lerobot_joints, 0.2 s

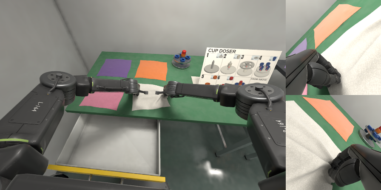R joints 79 25 -111 79 -138 49 -98, 618 -100 864, 1 0 -100, 100 1 1, 0, tips 14 41 100, 16 52 105, 4 49 104, -11 46 102, -24 48 92. L joints 79 23 -112 79 42 -50 84, 615 86 863, 1 -1 -100, -100 0 -1, 0, tips 13 -36 105, 18 -43 106, 4 -54 106, -11 -39 102, -24 -41 92. Torso joints 779. Base. Head 5 50. Camera 131 7 1444, 64 6 -77, 9 -100 0
{"right_j1.pos": 79.5, "right_j2.pos": 24.9, "right_j3.pos": -111.3, "right_j4.pos": 79.1, "right_j5.pos": -137.6, "right_j6.pos": 49.0, "right_j7.pos": -98.5, "right_grip.pos": 0, "right_thumb_x.pos": 14.4, "right_thumb_y.pos": 40.8, "right_thumb_z.pos": 99.9, "right_index_x.pos": 16.2, "right_index_y.pos": 52.1, "right_index_z.pos": 105.3, "right_middle_x.pos": 3.9, "right_middle_y.pos": 49.3, "right_middle_z.pos": 104.0, "right_ring_x.pos": -10.6, "right_ring_y.pos": 46.5, "right_ring_z.pos": 102.2, "right_little_x.pos": -23.6, "right_little_y.pos": 48.3, "right_little_z.pos": 92.1, "left_j1.pos": 79.5, "left_j2.pos": 23.3, "left_j3.pos": -111.6, "left_j4.pos": 79.1, "left_j5.pos": 41.7, "left_j6.pos": -49.9, "left_j7.pos": 83.6, "left_grip.pos": 0, "left_thumb_x.pos": 12.7, "left_thumb_y.pos": -36.1, "left_thumb_z.pos": 105.4, "left_index_x.pos": 17.9, "left_index_y.pos": -42.5, "left_index_z.pos": 105.5, "left_middle_x.pos": 3.8, "left_middle_y.pos": -53.8, "left_middle_z.pos": 105.8, "left_ring_x.pos": -11.0, "left_ring_y.pos": -39.3, "left_ring_z.pos": 102.4, "left_little_x.pos": -23.6, "left_little_y.pos": -41.1, "left_little_z.pos": 92.2, "t1.pos": 778.7, "forward.pos": 0.0, "left.pos": 0.0, "turn_left.pos": 0.0, "pan.pos": 5.0, "tilt.pos": 50.0}

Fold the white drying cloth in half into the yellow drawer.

{"right_j1.pos": 79.4, "right_j2.pos": 24.8, "right_j3.pos": -111.3, "right_j4.pos": 78.9, "right_j5.pos": -137.5, "right_j6.pos": 48.9, "right_j7.pos": -98.6, "right_grip.pos": 0, "right_thumb_x.pos": 18.2, "right_thumb_y.pos": 66.5, "right_thumb_z.pos": 82.1, "right_index_x.pos": 16.1, "right_index_y.pos": 27.2, "right_index_z.pos": 94.1, "right_middle_x.pos": 4.2, "right_middle_y.pos": 41.1, "right_middle_z.pos": 100.2, "right_ring_x.pos": -10.6, "right_ring_y.pos": 44.8, "right_ring_z.pos": 102.2, "right_little_x.pos": -23.5, "right_little_y.pos": 47.4, "right_little_z.pos": 92.1, "left_j1.pos": 79.2, "left_j2.pos": 23.2, "left_j3.pos": -111.7, "left_j4.pos": 78.8, "left_j5.pos": 41.8, "left_j6.pos": -49.8, "left_j7.pos": 83.5, "left_grip.pos": 0, "left_thumb_x.pos": 18.1, "left_thumb_y.pos": -73.2, "left_thumb_z.pos": 81.8, "left_index_x.pos": 15.3, "left_index_y.pos": -21.6, "left_index_z.pos": 94.6, "left_middle_x.pos": 3.8, "left_middle_y.pos": -40.9, "left_middle_z.pos": 100.1, "left_ring_x.pos": -10.0, "left_ring_y.pos": -41.3, "left_ring_z.pos": 102.1, "left_little_x.pos": -23.5, "left_little_y.pos": -42.9, "left_little_z.pos": 92.1, "t1.pos": 778.4, "forward.pos": 0.1, "left.pos": 0.0, "turn_left.pos": 0.0, "pan.pos": 5.1, "tilt.pos": 50.0}
